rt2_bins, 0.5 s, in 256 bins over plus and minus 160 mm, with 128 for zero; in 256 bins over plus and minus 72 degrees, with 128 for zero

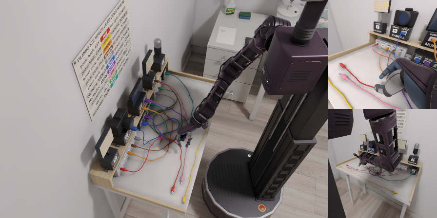R 437 80 854, 5 54 -84, 100 -10 -1, 8, tips 13 25 104, 13 54 106, 6 37 62, -8 34 55, -18 33 50. Base. Camera 550 803 2048, -2 -62 -78, -100 3 0

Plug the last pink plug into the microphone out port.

0 128 183 109 138 127 117 231 128 128 128 128 128 128 128 128 128 128 128 128 128 128 128 128 128 128
